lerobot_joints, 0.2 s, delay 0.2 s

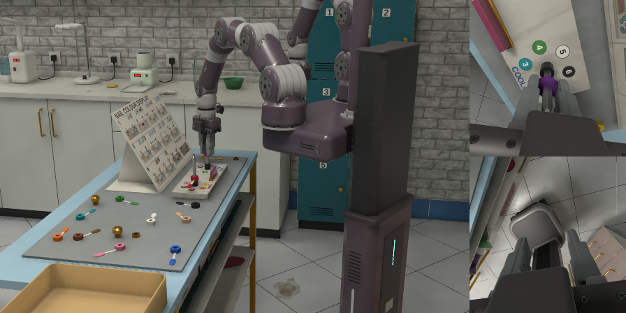R joints 20 6 28 113 0 32 0, 357 -295 246, 1 -1 -100, -33 -94 0, 48. L joints -20 49 26 70 -1 35 110, 502 32 98, 0 1 -100, 100 -1 0, 23. Torso joints 827. Base. Camera -841 1406 698, 63 -71 -31, -75 -66 -1
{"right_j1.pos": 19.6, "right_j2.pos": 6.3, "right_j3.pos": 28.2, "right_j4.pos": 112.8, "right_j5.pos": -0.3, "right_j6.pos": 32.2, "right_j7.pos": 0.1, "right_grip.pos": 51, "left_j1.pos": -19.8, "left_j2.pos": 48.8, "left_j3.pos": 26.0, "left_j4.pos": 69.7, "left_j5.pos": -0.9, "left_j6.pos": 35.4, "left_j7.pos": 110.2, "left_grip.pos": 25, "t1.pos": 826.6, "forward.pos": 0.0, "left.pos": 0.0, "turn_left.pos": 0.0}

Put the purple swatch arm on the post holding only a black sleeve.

{"right_j1.pos": 19.7, "right_j2.pos": 6.3, "right_j3.pos": 28.2, "right_j4.pos": 112.7, "right_j5.pos": -0.2, "right_j6.pos": 32.2, "right_j7.pos": -0.1, "right_grip.pos": 51, "left_j1.pos": -19.8, "left_j2.pos": 52.9, "left_j3.pos": 26.5, "left_j4.pos": 67.2, "left_j5.pos": -0.6, "left_j6.pos": 32.9, "left_j7.pos": 110.0, "left_grip.pos": 19, "t1.pos": 826.6, "forward.pos": 0.0, "left.pos": 0.0, "turn_left.pos": 0.0}
